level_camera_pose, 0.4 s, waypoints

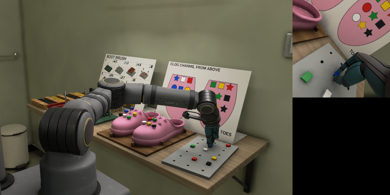R 256 407 936, 0 100 0, 59 0 81, 3, tips 13 28 104, 13 49 106, 5 36 60. Base. Camera 420, 1 24 97, 100 -3 0
R564602484500600500559500581003t500500500i500500500m500500500 B500500500

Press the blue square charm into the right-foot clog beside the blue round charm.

R564600484500600500559500581000t501510497i501491497m500500496
